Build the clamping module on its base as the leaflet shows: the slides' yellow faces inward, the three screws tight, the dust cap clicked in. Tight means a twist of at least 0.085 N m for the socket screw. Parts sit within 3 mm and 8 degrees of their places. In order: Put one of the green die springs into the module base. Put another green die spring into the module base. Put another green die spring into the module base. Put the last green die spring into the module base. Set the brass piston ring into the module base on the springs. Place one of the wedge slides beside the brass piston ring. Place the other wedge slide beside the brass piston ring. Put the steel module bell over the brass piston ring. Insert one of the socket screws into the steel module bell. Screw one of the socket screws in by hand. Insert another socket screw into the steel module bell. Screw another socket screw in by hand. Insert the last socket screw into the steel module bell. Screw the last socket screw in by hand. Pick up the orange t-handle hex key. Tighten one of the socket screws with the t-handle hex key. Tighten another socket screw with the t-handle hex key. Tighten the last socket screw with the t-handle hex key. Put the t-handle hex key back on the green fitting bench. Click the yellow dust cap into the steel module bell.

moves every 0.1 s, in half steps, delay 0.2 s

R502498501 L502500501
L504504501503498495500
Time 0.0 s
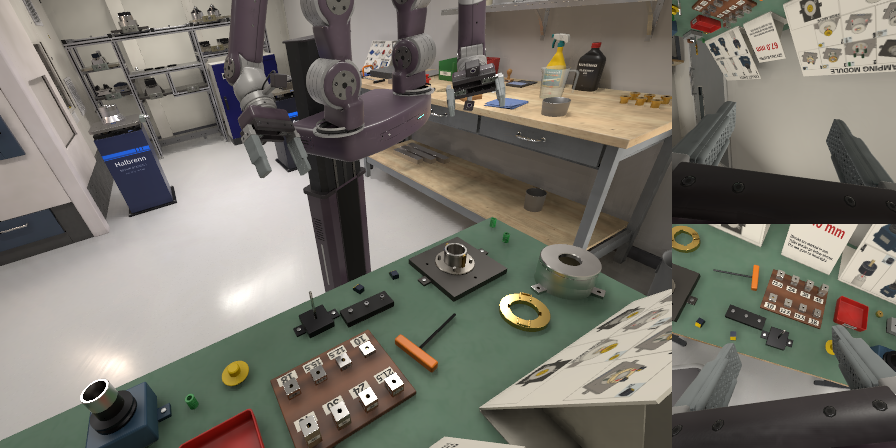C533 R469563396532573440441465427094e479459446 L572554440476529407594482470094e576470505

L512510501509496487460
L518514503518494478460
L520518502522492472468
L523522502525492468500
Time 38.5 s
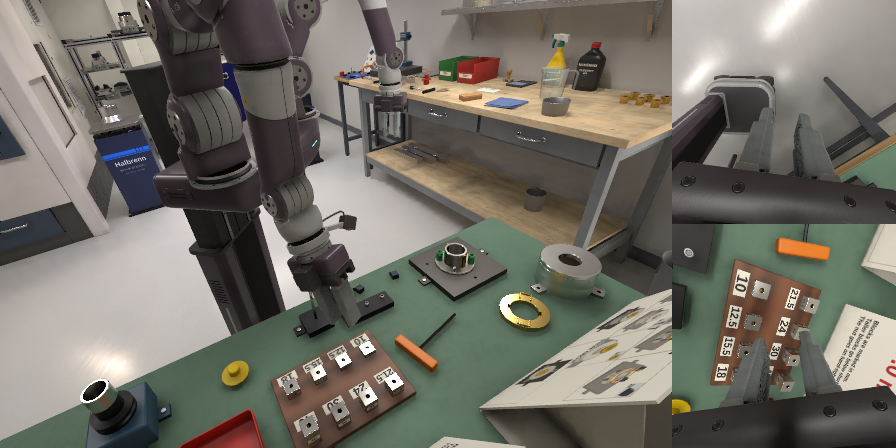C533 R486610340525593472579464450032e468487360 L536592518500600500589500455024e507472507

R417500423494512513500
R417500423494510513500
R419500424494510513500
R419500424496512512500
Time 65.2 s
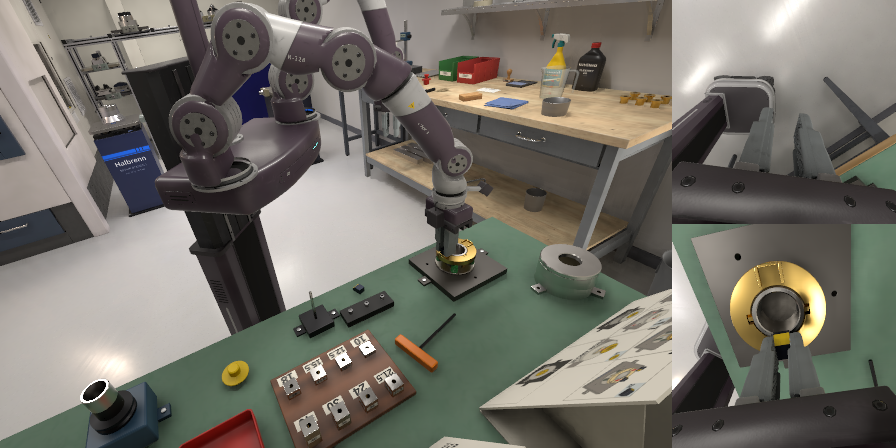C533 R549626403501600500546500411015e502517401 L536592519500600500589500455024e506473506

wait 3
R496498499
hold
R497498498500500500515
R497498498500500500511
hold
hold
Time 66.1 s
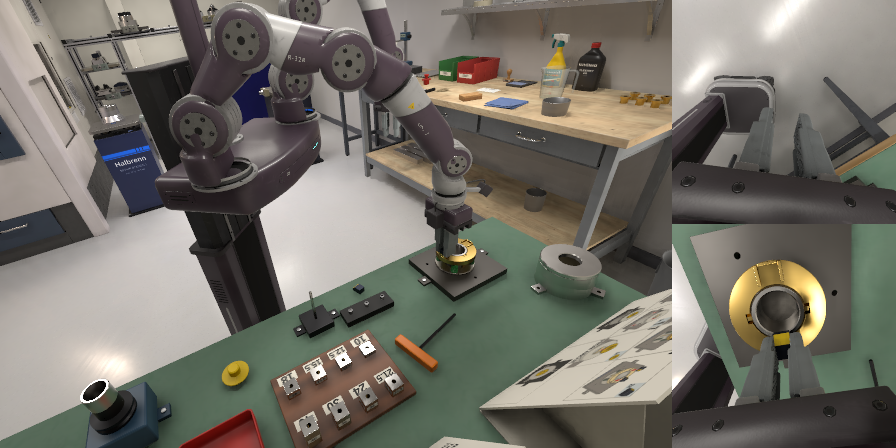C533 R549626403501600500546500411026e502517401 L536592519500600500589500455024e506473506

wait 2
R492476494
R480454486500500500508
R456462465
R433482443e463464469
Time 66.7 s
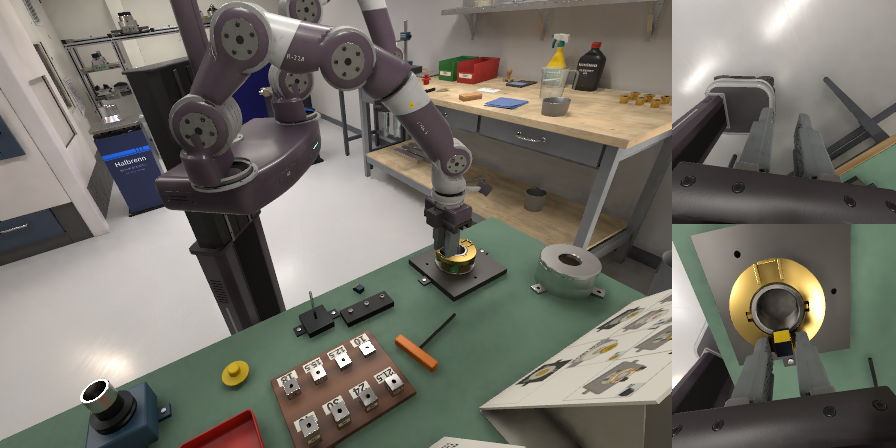C533 R548623402501600500546499411026e500512400 L536592519500600500589500455024e506473506

R423496436e459476464
R424504437500500503500
R438512449
R456516465
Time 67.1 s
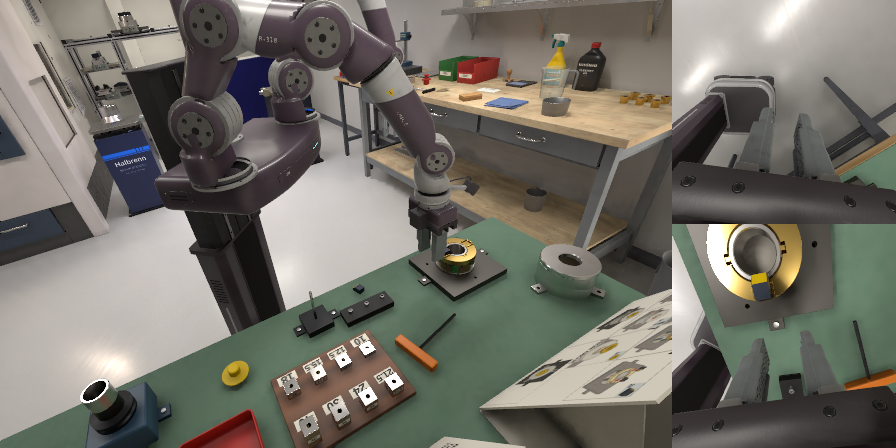C533 R534620390501600500546500411034e491506392 L536592518500600500589500455024e506473506

R477510481
hold
hold
hold
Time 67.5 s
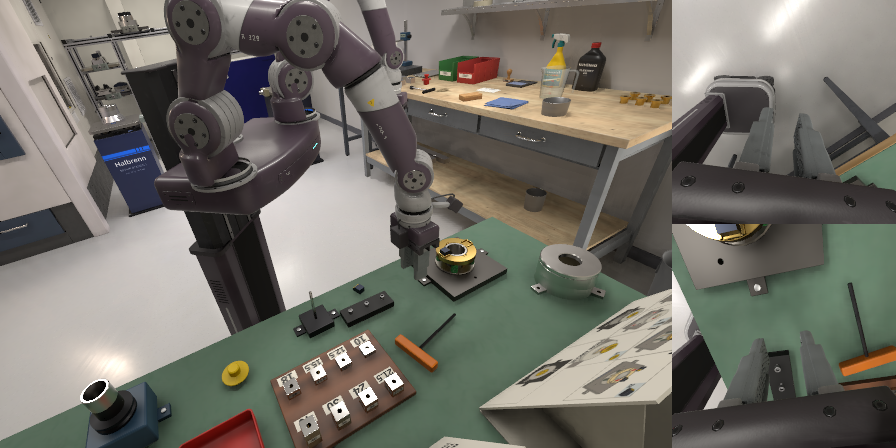C533 R527622384500600501546500411034e490506389 L536592518500600500589500455024e506473506

B500502497
B502508490
B505516479
B507524468
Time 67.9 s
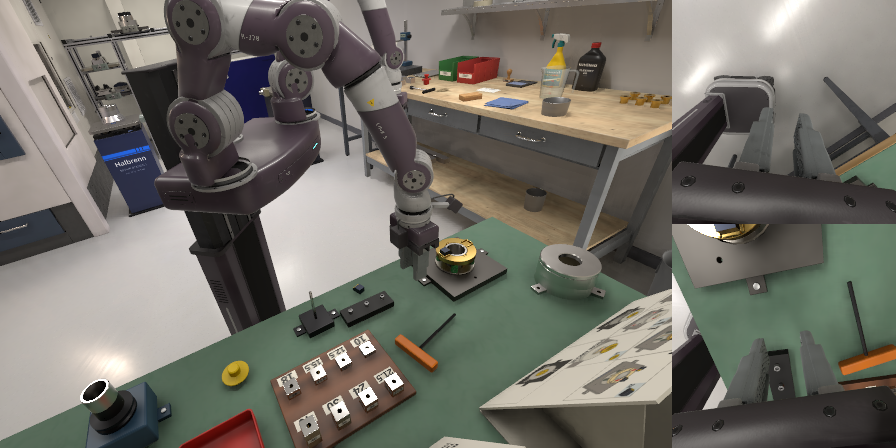C533 R526622383500600500545500411034e490506390 L536592518500600500589500454024e508473507

B510532458
B512539449
B514544441
B516549435
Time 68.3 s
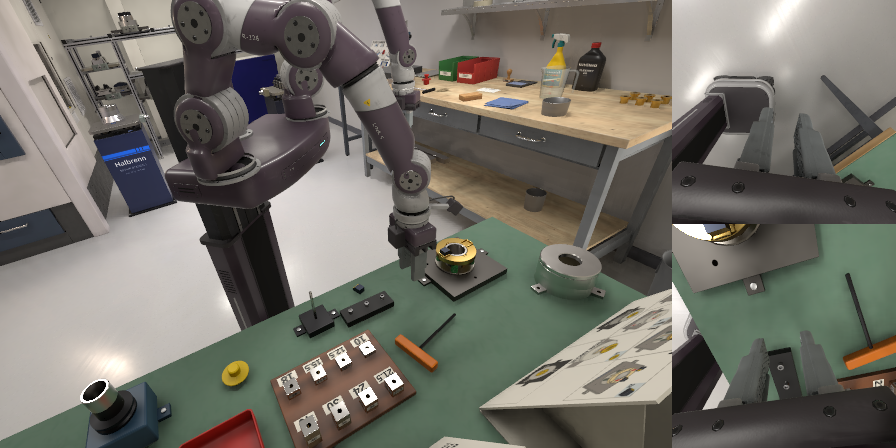C533 R526622384500600500535500406034e490506395 L551592517500600500583500445024e523473509

B518553430
B519555426
B520557424
B520557424
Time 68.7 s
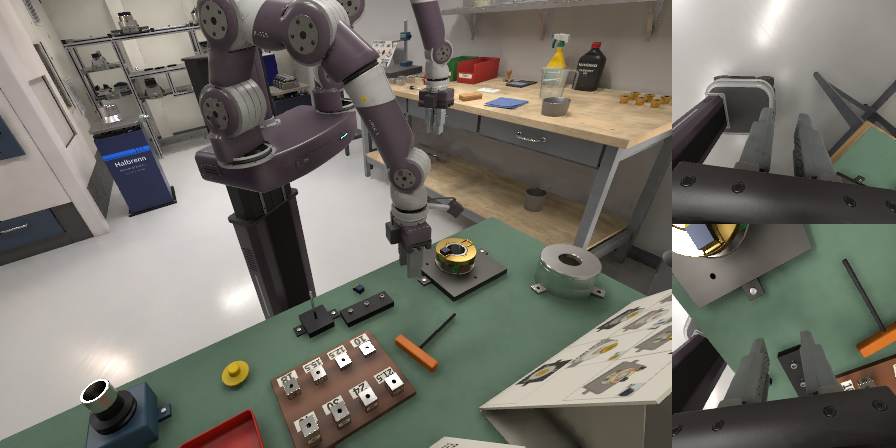C533 R525622386500600500515500401034e493506404 L577592511500600500570500429024e549473508

B519556425
B518554428
B516550433
B515545439
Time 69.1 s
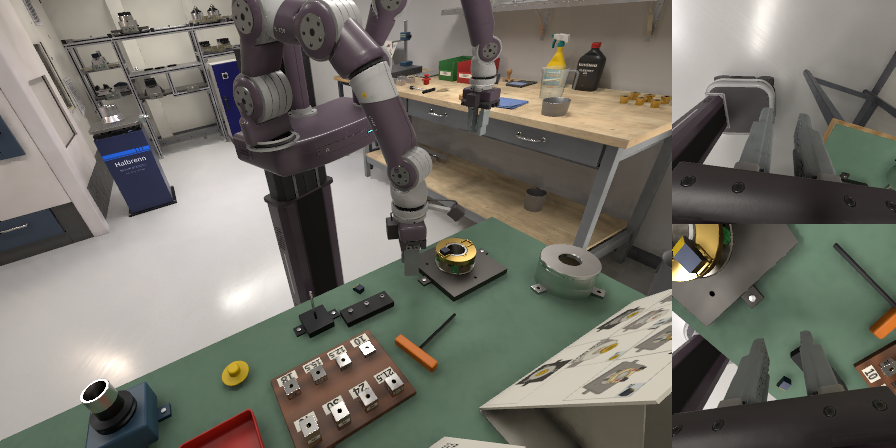C533 R526622388500600500489500401034e498506413 L608592495500600500549500413024e577473501

B513540447
B510534456
B508526465
B506518475
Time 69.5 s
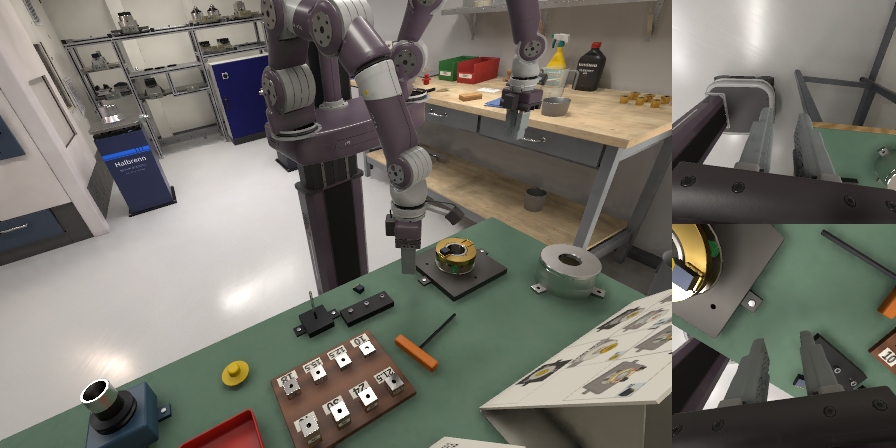C533 R526622389500600500473500404034e502506419 L625592481500600500534500406024e595473492

B503510487
hold
hold
hold
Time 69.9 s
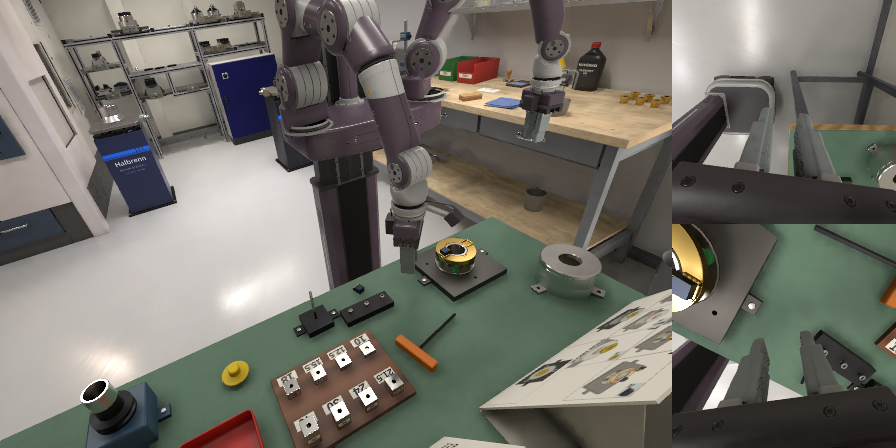C533 R526622389500600500468500405034e504506420 L629592476500600500529500404024e600473489

hold
hold
R480502503500510500500
R457506506500520500500
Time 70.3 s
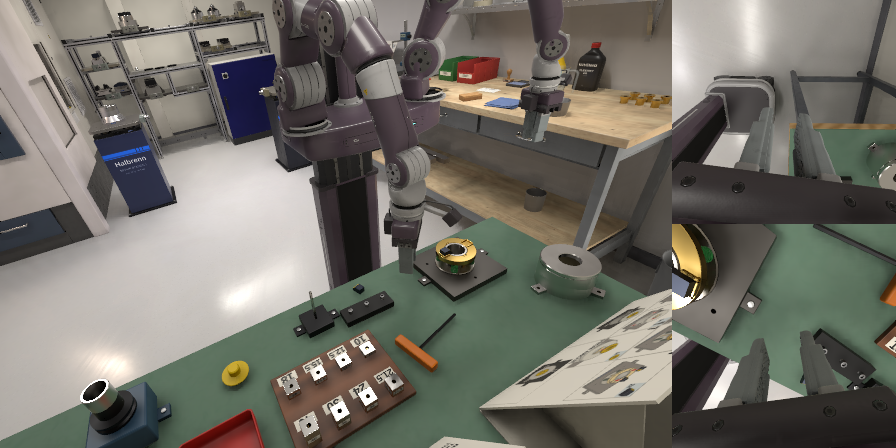C533 R525622389500600500468500405034e504506420 L629592476500600500529500404024e600473489

R436510511500530500500
R423514512500536500500
R419516511500540500500
R423514512500540500500
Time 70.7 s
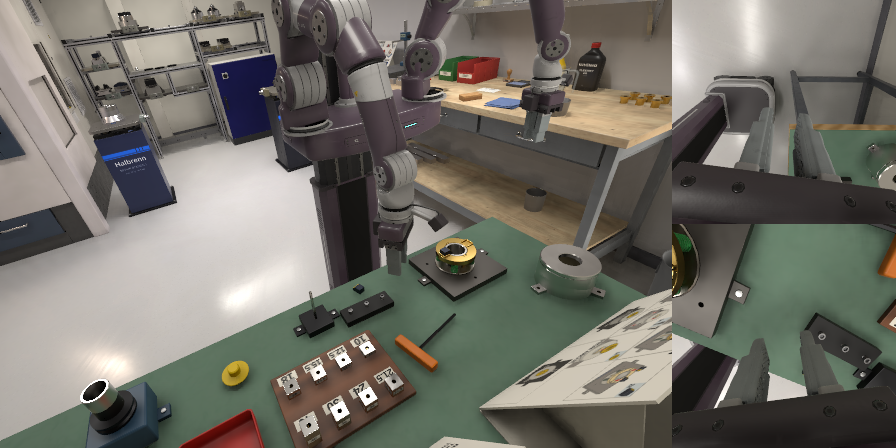C533 R513624391500600500449500414034e497505419 L629592476500600500529500404024e600473489

R439512511499532502500
R455508508499522502500
R477504506
R492500501
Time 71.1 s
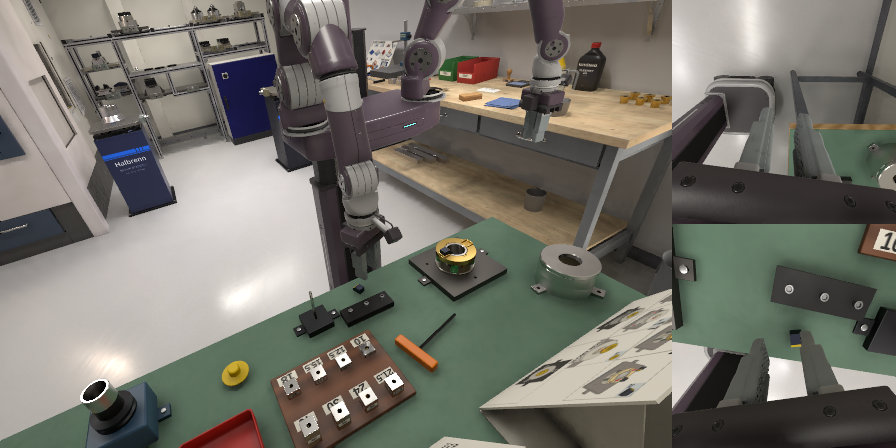C533 R500627393501600500429500429034e490505418 L629592476500600500529500404024e600473489

hold
R499498502500502500500
hold
R498498503500500500500
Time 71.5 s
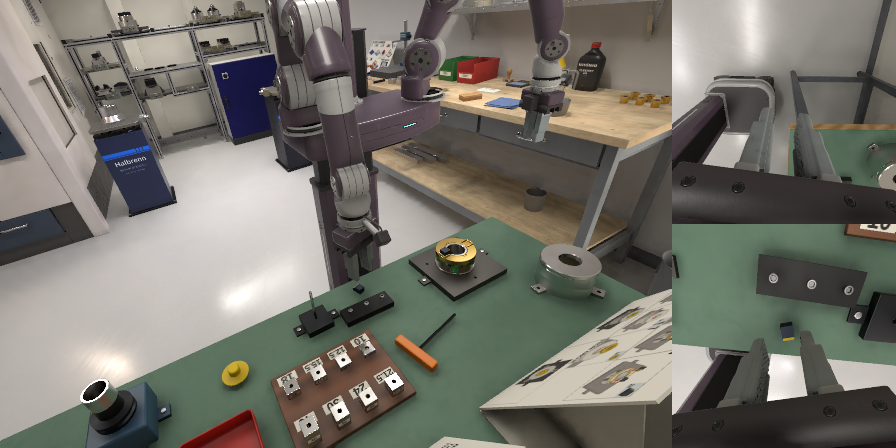C533 R499627393500600500428500430034e490505418 L629592476500600500529500404024e600473489

R496502502
R492520504
R488538506500502500500
R489546505
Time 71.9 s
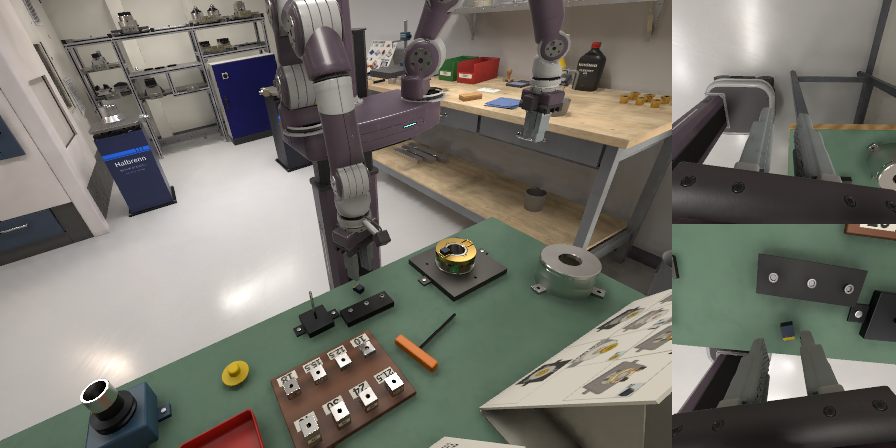C533 R499628393500600500428500430034e490507417 L629592476500600500529500404024e600473489

R493544503
R496534502
R498522503
R498508503
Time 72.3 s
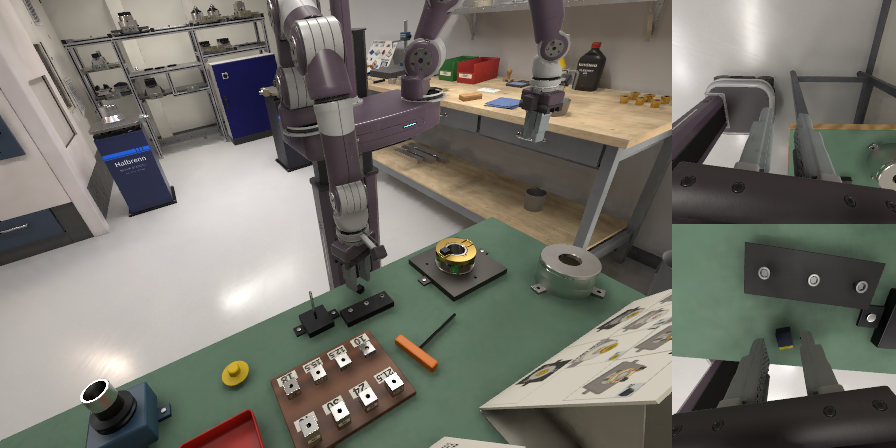C533 R497639394500600501428500431034e490515413 L629592476500600500529500404024e600473489

R499500502
hold
R498500499500500500473
hold
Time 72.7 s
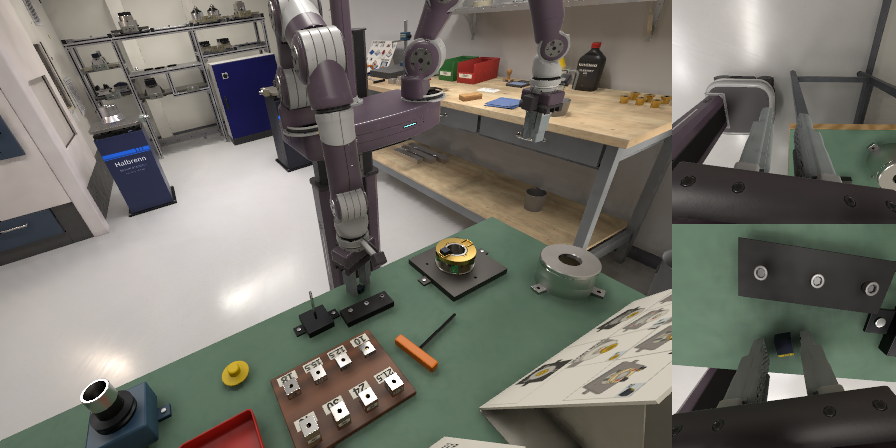C533 R497640394500600500428500431034e490516413 L629592476500600500529500404024e600473489

R499498502
hold
hold
hold
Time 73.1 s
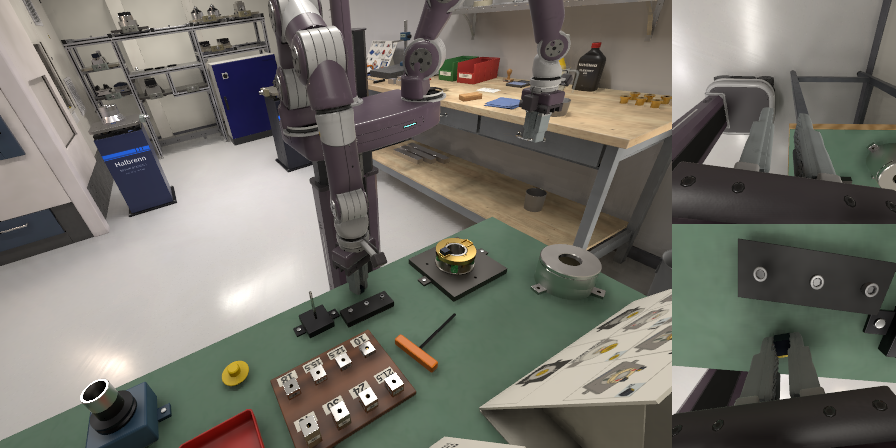C533 R497641394500600500428500431015e490516413 L629592476500600500529500404024e600473489

R502478501497498500500
R509456501494492498500
R525444503486482495500
R538442505479470492500
R544442507472466490500
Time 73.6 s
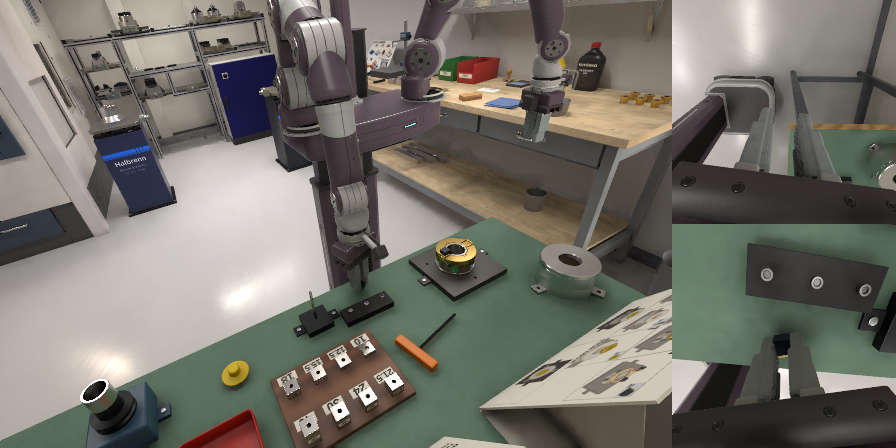C533 R500633394502600494433497426015e491509418 L629592476500600500529500404024e600473489

R549444507471466489500
R555450509472466490500e515462538 Le499500502
R564458510475466490500e521472529
R579476516483462493500e529490525
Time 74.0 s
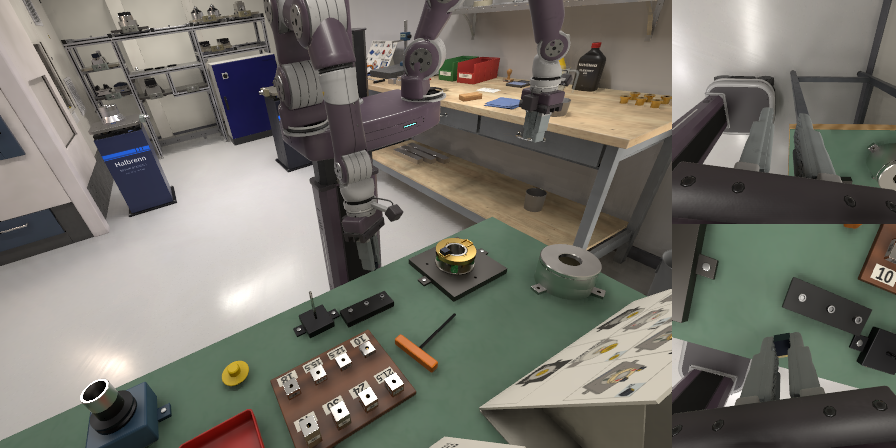C533 R509622395511597477451485414015e493499428 L629592476500600500529500404024e600473489

R594490522490456498500e539504520
R601498527494452501500e546508515
R603498528498452503500
R594498529504456508500
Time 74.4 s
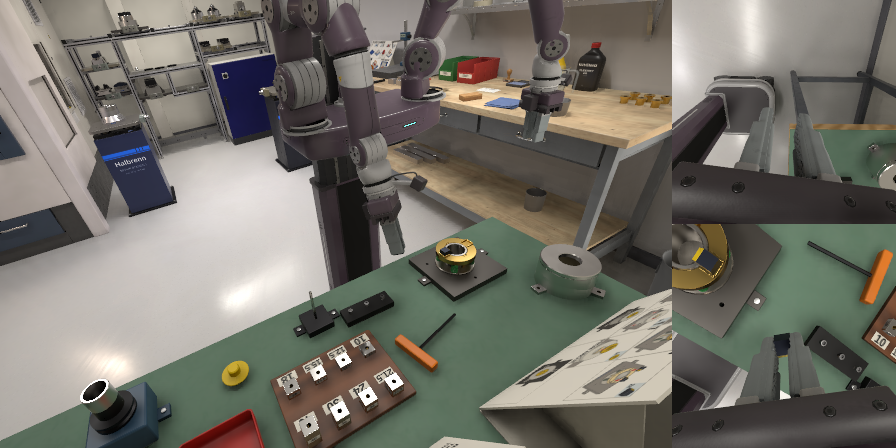C533 R527617398522593471478475406015e501498432 L629592476500600500529500404024e600473489

R583500529509458516500
R575500528512462521500
R571502531514464525500
R565506529516464526500
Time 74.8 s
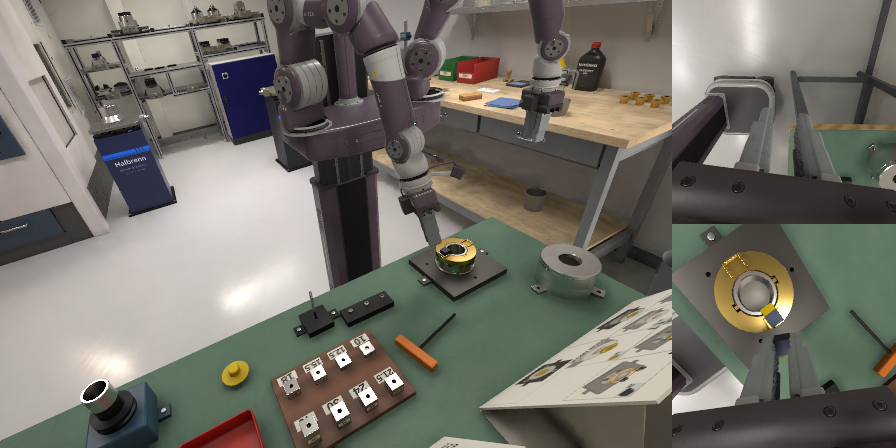C533 R546618403521596482512479403015e512500433 L629592476500600500529500404024e600473489

R556510522517464524500
R543516518513472519500
R531520512510480514500
R514512508505488506500
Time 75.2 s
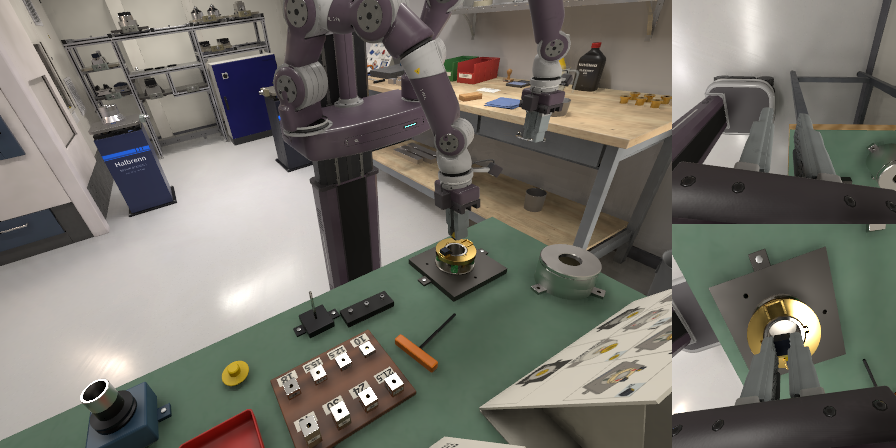C533 R561620409503600498542497409015e524507432 L629592476500600500529500404024e600473489

hold
hold
hold
R499504502
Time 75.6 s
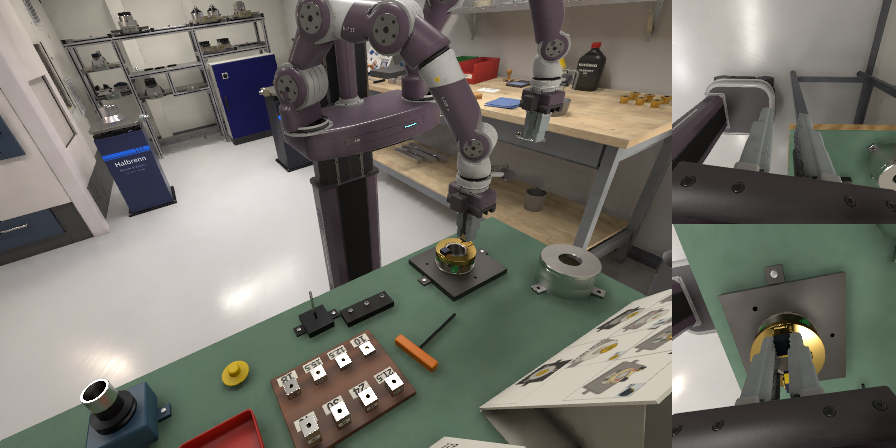C533 R563622410500600500547500412015e526509432 L629592476500600500529500404024e599473489

R500510503500502500500
R499512502
R500510500498500499500
R497510500
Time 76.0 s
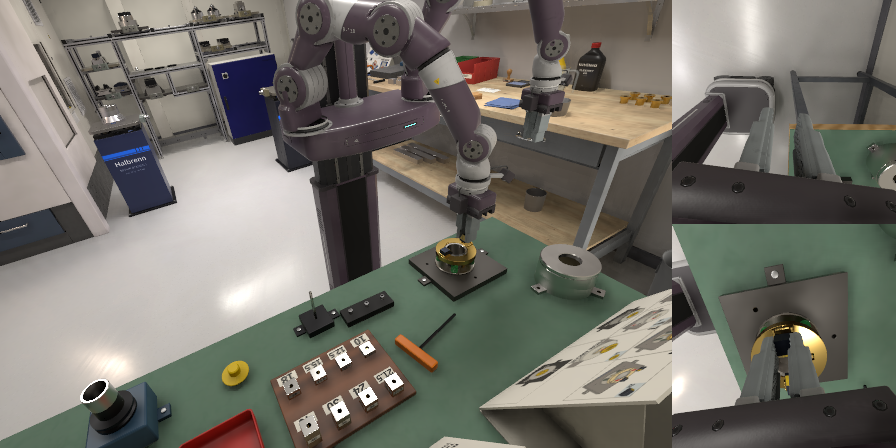C533 R563624410500600501546501411015e527511432 L629592476500600500529500404024e600473489

R496510502
hold
hold
hold
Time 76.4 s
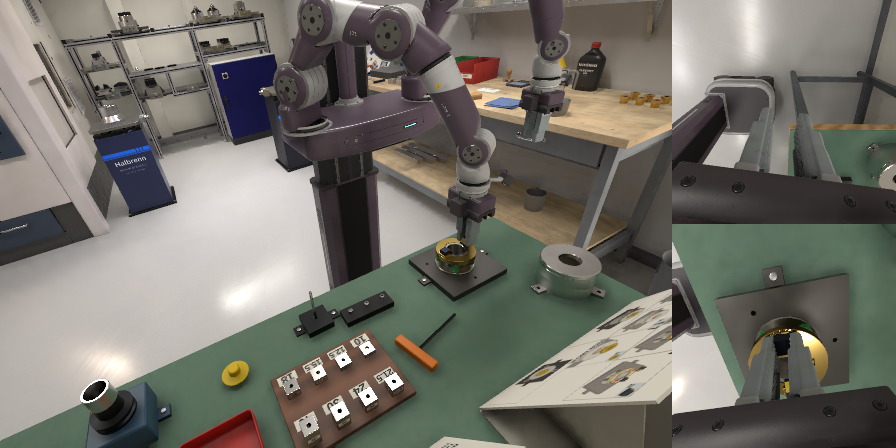C533 R564625410501600500546500411015e527512432 L629592476500600500529500404024e600473489

R496504502
R495502504
hold
R494502505
R495504504
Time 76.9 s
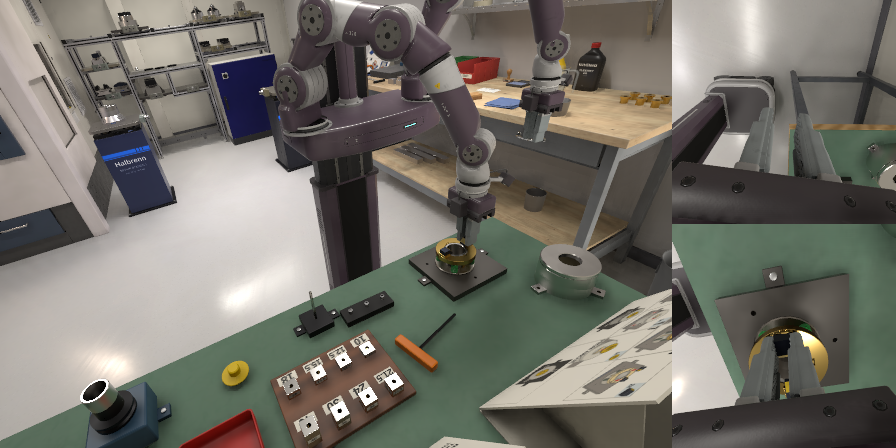C533 R564625410500600500546500411015e527512432 L629592476500600500529500404024e600473489

R494506501
R496506499
hold
hold
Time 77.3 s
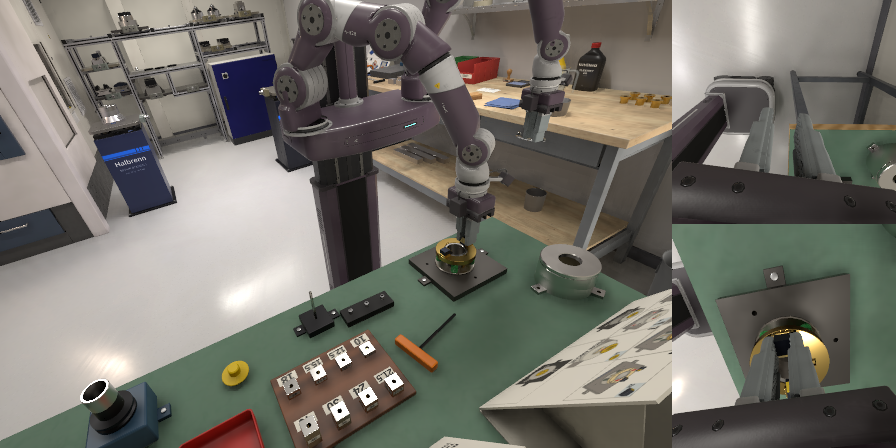C533 R563625411501600500546500411015e527512432 L629592476500600500529500404024e600473489

R497504498
R497502498
R498502496
hold
hold
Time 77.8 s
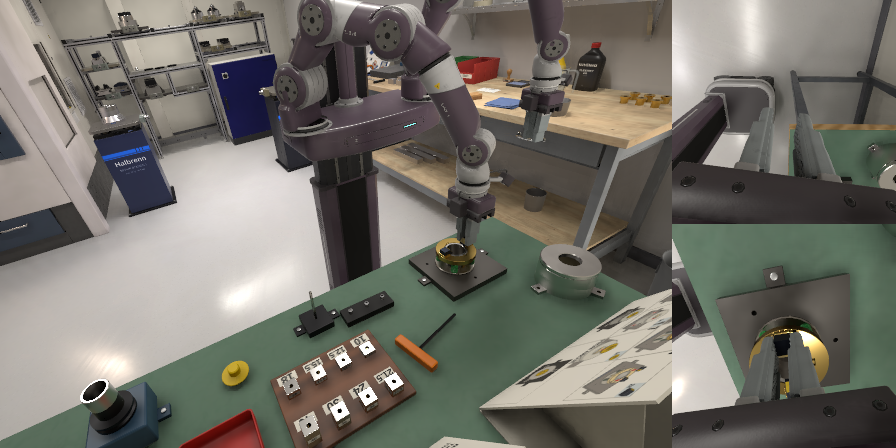C533 R564625410500600500546500411015e527512431 L629592476500600500529500404024e600473489

R497502500
R496502502
R495502504
hold
R494502505
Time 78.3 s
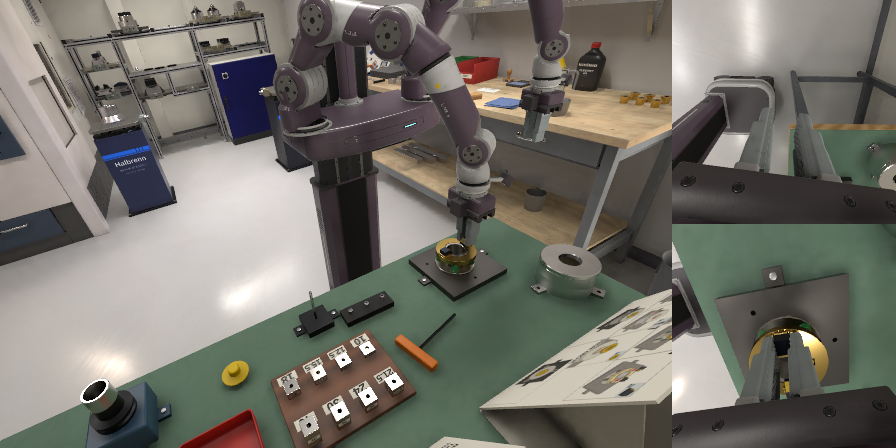C533 R564625410501600500546500411015e527512432 L629592476500600500529500404024e600473489

hold
R496504502
R497504500
R498506499
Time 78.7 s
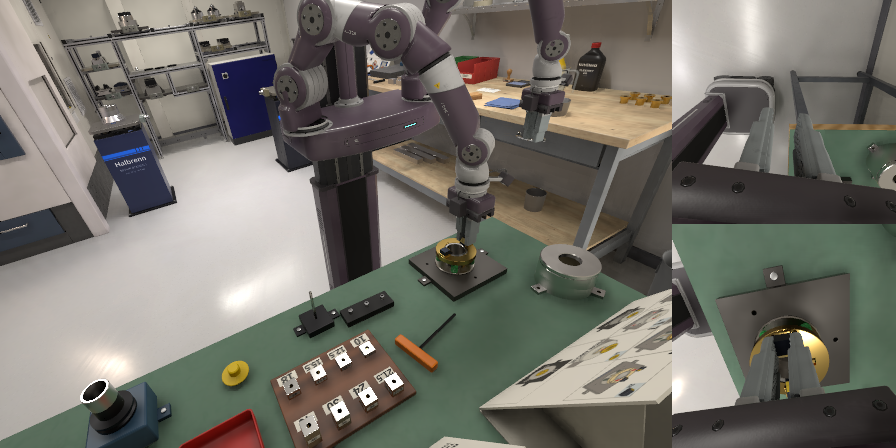C533 R563625410500600500546500411015e527512432 L629592476500600500529500404024e600473489

hold
R496506499
hold
hold
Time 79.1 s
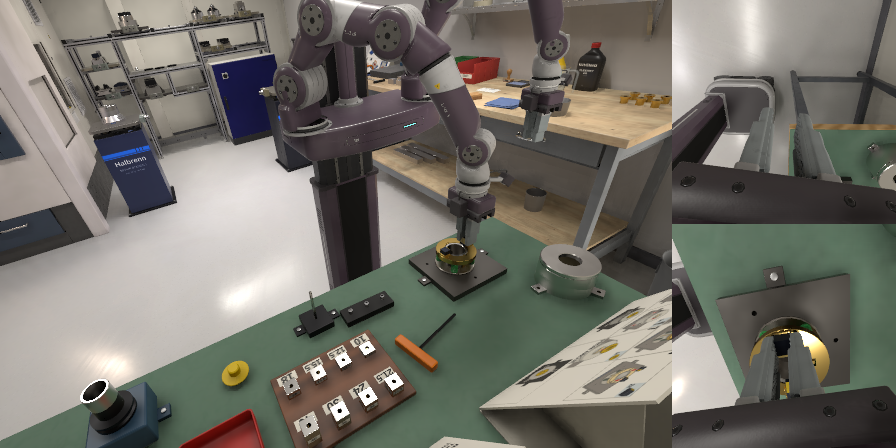C533 R564625410500600500546500411015e527512431 L629592476500600500529500404024e600473489

R497504498
R498502496
hold
R500502497
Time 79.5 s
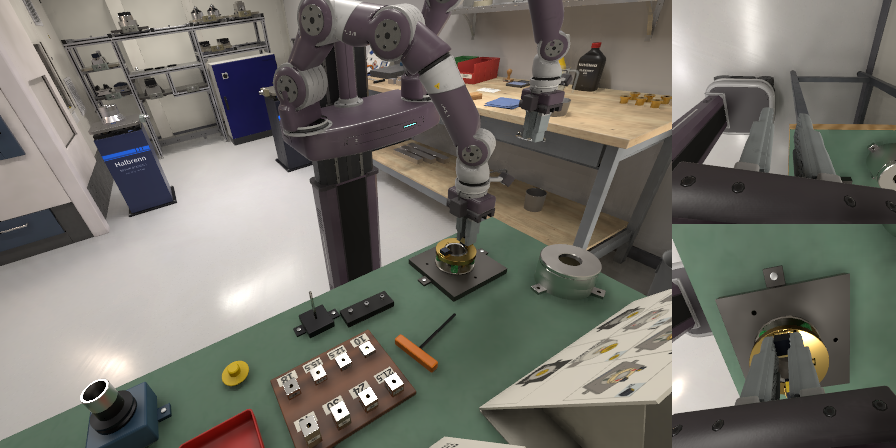C533 R564625410500600500546500411015e527512431 L629592476500600500529500404024e600473489

hold
R497502500
R496502502
R495502504 L497498500
R494502505
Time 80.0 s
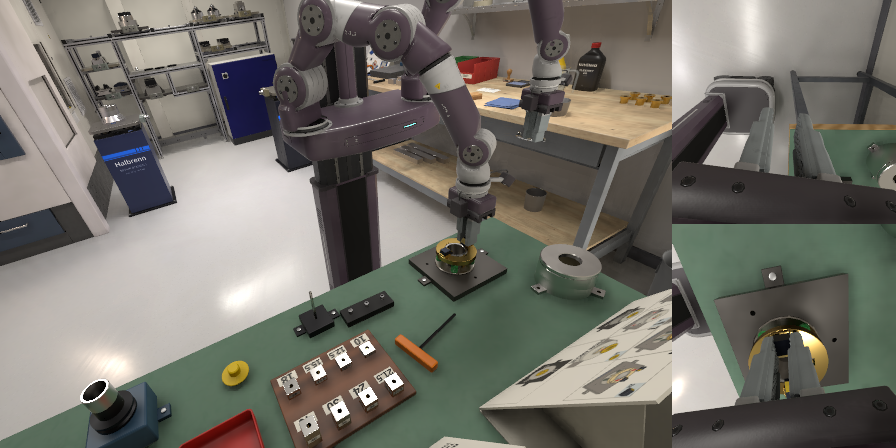C533 R564625410500600500546500411015e527512431 L629592476500600500529500404024e600473489

R493502507
R495502504
R496504502
R497504500
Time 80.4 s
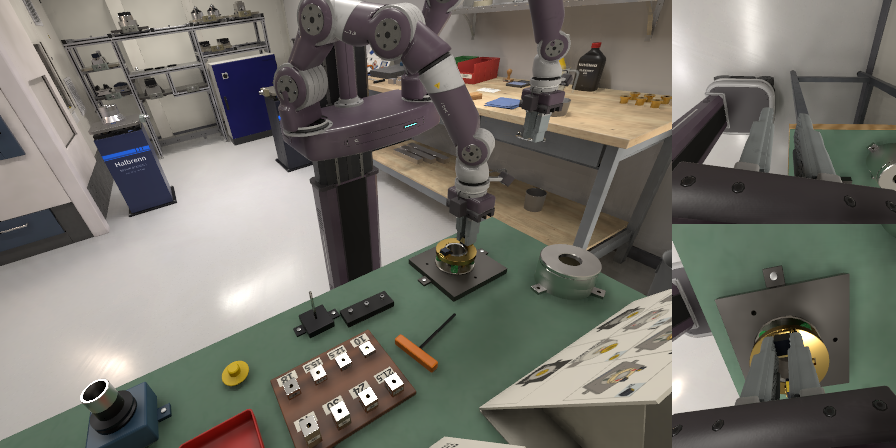C533 R563625410500600500546500411015e527512432 L629592476500600500529500404024e599473489

R498506499
hold
hold
hold
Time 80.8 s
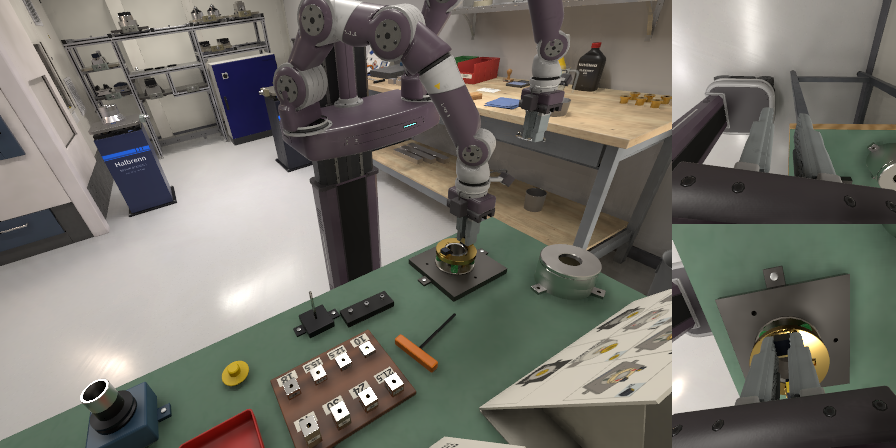C533 R564625410500600500546500411015e527512431 L629592476500600500529500404024e600473489

R496504499
R496500499
R496500499
R494502498
hold
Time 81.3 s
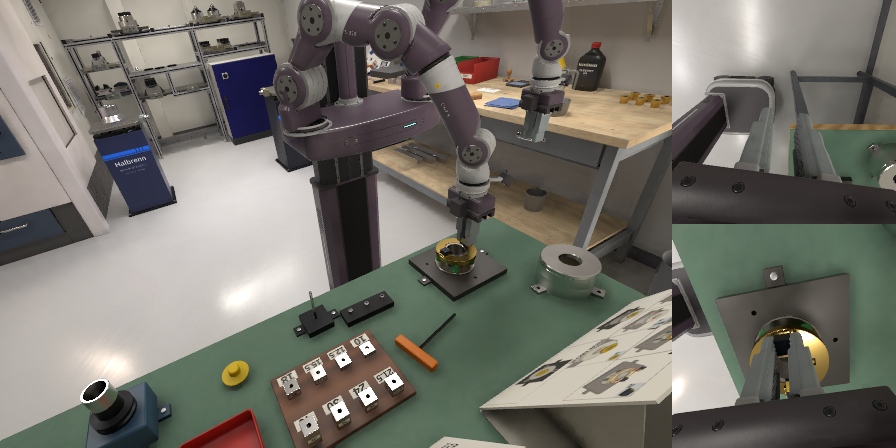C533 R563625410500600500546500411015e527512431 L629592476500600500529500404024e599473489

hold
R497500500
hold
R497500500
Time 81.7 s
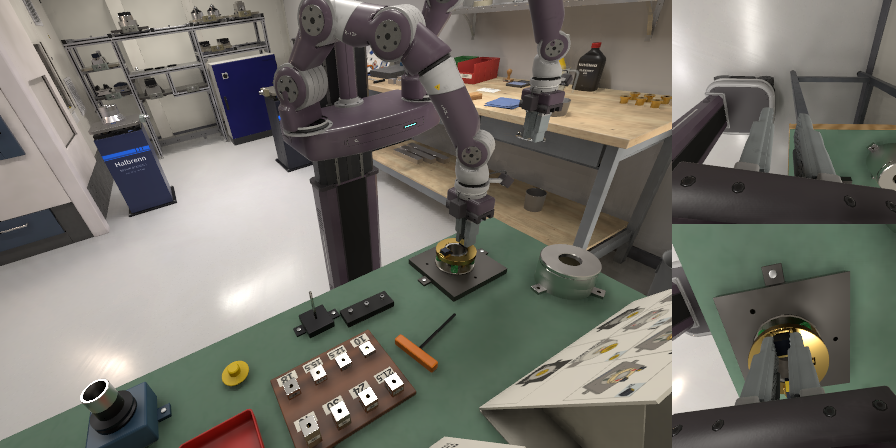C533 R563626410500600500546500411015e527512431 L629592476500600500529500404024e599473489

R499500502
hold
hold
hold
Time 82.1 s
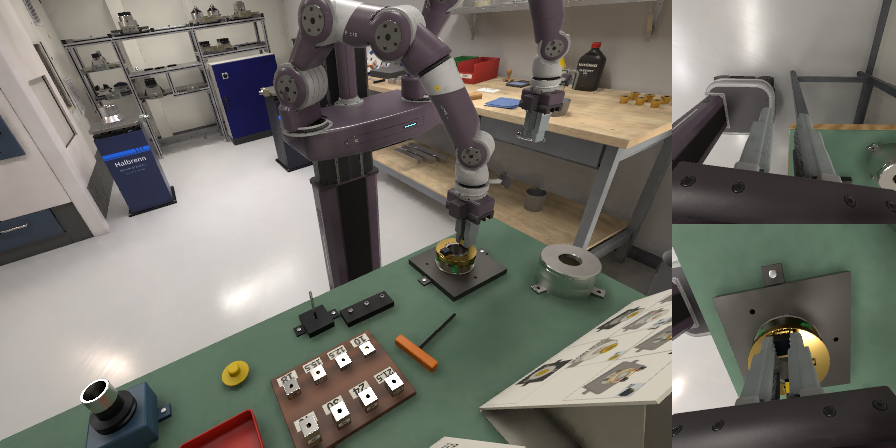C533 R563626410500600500546500411015e527513431 L629592476500600500529500404024e599473489

R499498502
R500498503
hold
R499498502500500500514
R499498502500500500511
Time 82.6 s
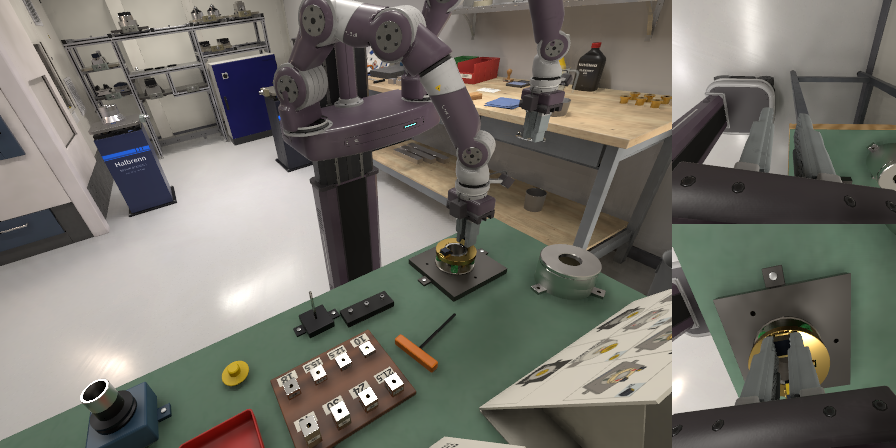C533 R563626410500600500546500411015e528513431 L629592476500600500529500404024e599473489

hold
hold
hold
hold
R490474498498504496500 L495504479496500492500
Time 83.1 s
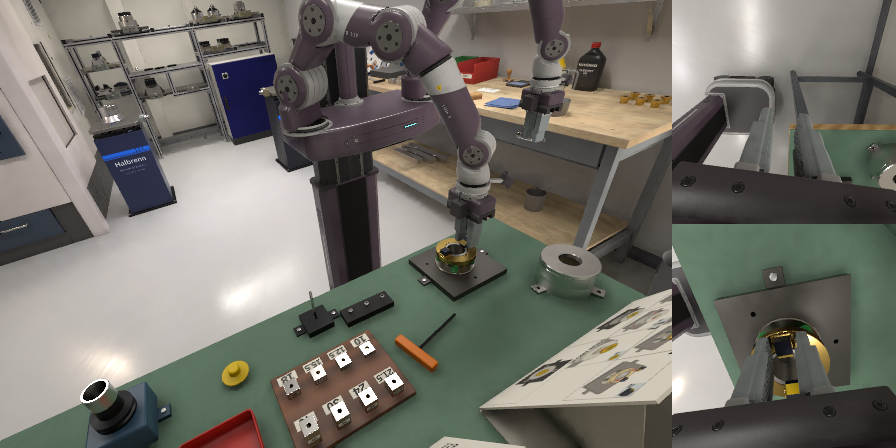C533 R564626410500600500546500411026e528513432 L629592476500600500529500404024e599473489

R481452496494508491500 L493512454490500483476
R461456490491514484500 L489518432486500475500
R443470484487522476500 L489520419481500472500
R431476481484526474500 L487520410473500472500
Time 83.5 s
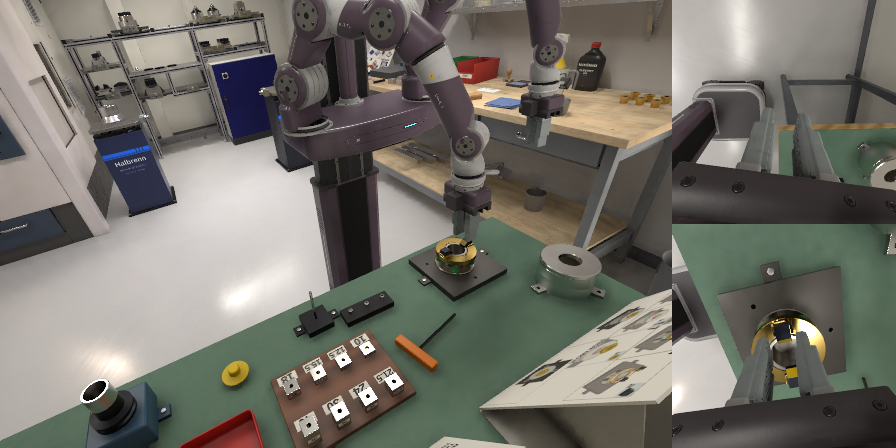C533 R559619409507600496540493409026e522504433 L628595467511599494529491405000e598474484

R424476479481526475500 L486520409471500475500
R422476479483528476500 L482522404478500487500
R414474479487528481500 L480526403485502497500
R402474473491530491500 L478528402489502502500
